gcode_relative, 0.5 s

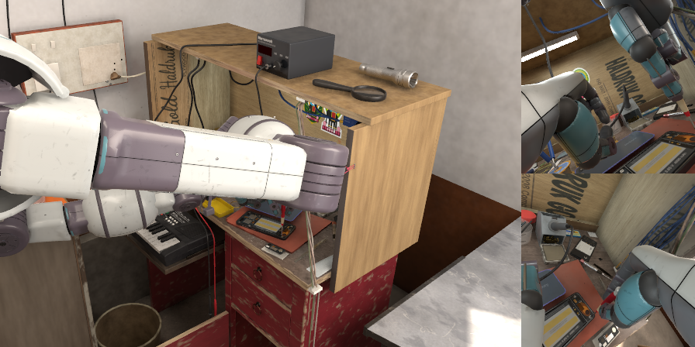R 743 -16 858, 7 -4 -100, 71 -70 8, 0, tips 22 44 153, 25 70 155, 9 56 79. L 793 100 830, 71 -25 -65, -67 5 -75, 0, tips 24 -45 133, 27 -72 135, 9 -54 93. Base. Camera -74 -853 1592, 58 66 -47, 76 -65 3

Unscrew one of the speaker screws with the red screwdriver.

T1 G91 G1 X3.3 Y0.8 Z-0.4 A0.4 B0.0 C48.7 S0.0
T2 G91 G1 X-0.1 Y0.3 Z-0.3
